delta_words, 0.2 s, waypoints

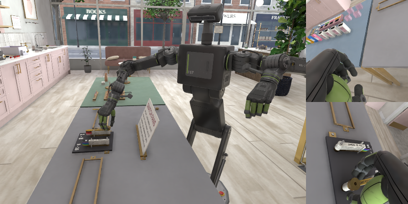R -236 497 1043, -1 100 1, -52 1 -85, 32, tips 15 23 124, 24 70 125, 6 71 125, -10 41 66, -21 39 59. L 371 295 707, 0 100 -1, 74 1 68, 8, tips 17 -30 107, 18 -64 108, 7 -43 74, -10 -40 66, -22 -39 60. Base. Camera 561, 1 32 95, 100 -2 0

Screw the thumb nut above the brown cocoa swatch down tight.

R up 1 ccw 18 close 1t500500500i500500500m500500500r500500500l501500499 L right 0 close 1t500500500i500500500m500500500r500500500l501500500 B500500500
